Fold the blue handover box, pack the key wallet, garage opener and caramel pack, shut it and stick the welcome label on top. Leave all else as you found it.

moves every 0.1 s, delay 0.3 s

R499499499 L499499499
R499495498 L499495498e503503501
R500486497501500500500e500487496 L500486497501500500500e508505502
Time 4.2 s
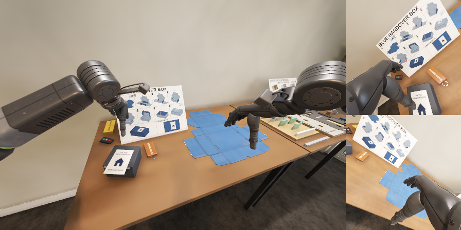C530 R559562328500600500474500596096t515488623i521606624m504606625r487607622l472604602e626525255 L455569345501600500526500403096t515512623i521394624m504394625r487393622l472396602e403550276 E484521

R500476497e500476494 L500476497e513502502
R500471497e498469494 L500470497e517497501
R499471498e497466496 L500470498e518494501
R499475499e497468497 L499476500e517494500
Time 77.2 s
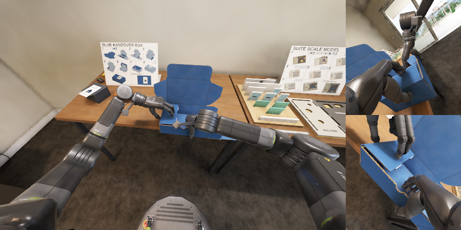C548 R521628337500600497487503599054t515513624i520586625m504579625r488574622l472575609e600586288 L490614351543590498410543504058t516490624i523416626m506419625r490459561l479460555e416605291 E504543

L503504500500501501500t500494500m500499500r500500501l500501501
L504506500500501509500t500493500i500501500m500500501r500501502l501501502
L505508500501502518500r500501503
L505509500501502521500l500500502
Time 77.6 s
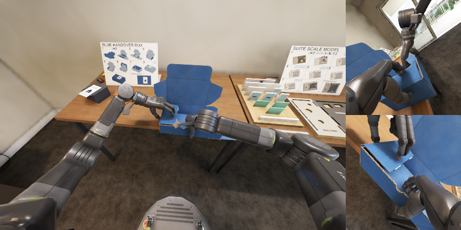C548 R521628337500600497487503599054t515513624i520586625m504579625r488574622l472575609e600586288 L490614351542591499409542504059t516490624i523415626m506417624r490459559l478459554e416605291 E504543

L504508500501501519500m500501500
L503508501501501517500
L502507501501501516500t499493500i500503500m500504500
L501506501501501514500m500504500
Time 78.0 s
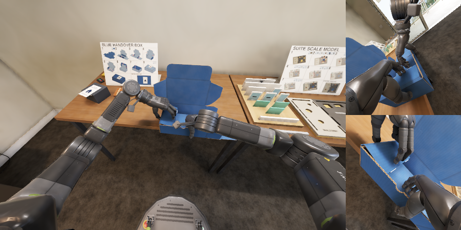C548 R521628337500600497487503599054t515513624i520586625m504579625r488574622l472575609e599586288 L490617351519598499402519506056t516488624i523416626m506417625r490460562l478460556e418599296 E504543

L500505500500501513500m500504500
L499504500500501512500t500493500i500502500m500504500
L499503501501501511500t500493499i500503499
L498503501501501508500
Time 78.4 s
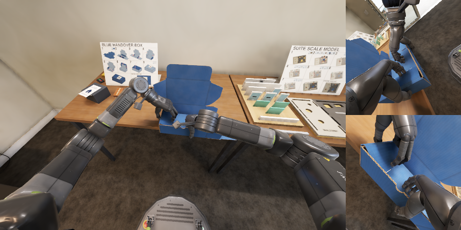C548 R521628337500600497487503599054t515513624i520586625m504579625r488574622l472575609e599586288 L490619351499600500400499508050t515485624i523419626m506420625r490460562l478460556e421595300 E504543

L497503501i500501500
L496503501500501500500t500493499i500503500m500506500
L496503501500501497500t499495500i500502500m500505500
L495503501499501496500
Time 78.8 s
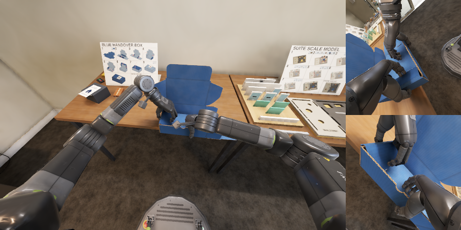C548 R521628337499600497487503599054t515513624i520586625m504578625r488574622l472575609e599586288 L488620351488599501401488509043t516480624i523421625m507422625r490460562l478460556e422593302 E504543

L496502500499501496500t500494499i500503500m499505499
L495501501499502495500t500494499i500504500m499506499
L495500501500502495500t500497499i500503500
L495500501499502494500t500497500i500503500m500506499
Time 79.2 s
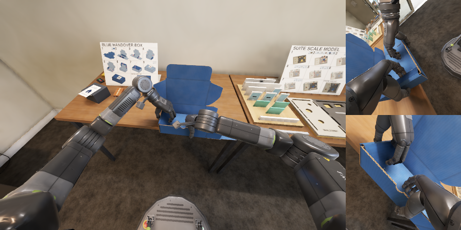C548 R521628337499600497487503599054t515513624i520586625m504578625r488574622l472575609e599586288 L487621352494600501401494511036t515475624i523424625m506424625r490460562l478460556e421594301 E504543

L495500501499502495500
L495500501
L496501501500500499500t500497500i500503500
Lm500505499
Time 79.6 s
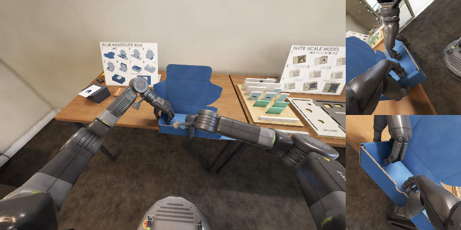C548 R521628337499600497487503599054t515513624i520586625m504579625r488574622l472575609e599586288 L486621352501600500401501514032t516474624i523426625m506427625r490459562l478460556e419595300 E504543

L497502500t500497499i500504499
Lt500497499m500506499
Lt500497499
hold
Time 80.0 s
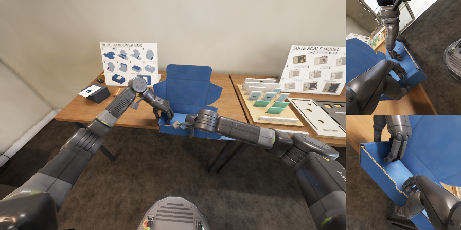C548 R521628337499600497487503599054t515513624i520586625m504579625r488574622l472575609e599586288 L486621352502600501401502515029t516472624i524428625m506428625r490459562l478460556e419595300 E504543

Lm500504499
L499501500499498503500t500496499i500502500
L506500499500496510500t500495499i499503500m500505499e504492507
L509499498501495513500t500494499
